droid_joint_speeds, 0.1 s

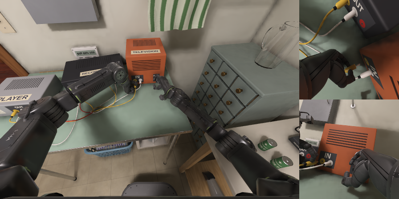R joints 37 21 -48 76 -18 -5 88, 667 -24 46, 50 65 -56, 75 0 67, 13, tips 14 21 90, 14 58 91, 5 37 62, -8 34 55, -18 33 50. L joints 65 28 -70 76 66 -68 157, 645 81 33, 45 -73 -52, 9 -54 84, 2, tips 15 -28 90, 16 -47 92, 6 -38 53, -9 -36 47, -18 -35 43. Torso joints 740. Base. Head 0 50. Camera 129 0 527, 64 0 -77, 0 -100 0

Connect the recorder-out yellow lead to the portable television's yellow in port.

[0.00, 0.00, 0.00, 0.00, 0.00, 0.00, 0.00, 0.84, 0.000, 0.000, 0.000, 0.000, 0.000, 0.000, 0.000, 0.000, 0.000, 0.000, 0.000, 0.000, 0.000, 0.000, 0.000, 0.04, -0.07, 0.02, -0.18, 0.10, -0.02, -0.16, 1.00, 0.000, 0.000, 0.000, 0.000, 0.000, 0.000, 0.000, 0.000, 0.000, 0.000, 0.000, 0.000, 0.000, 0.000, 0.000, 0.000, 0.000, 0.000, 0.00, 0.00, 0.00]
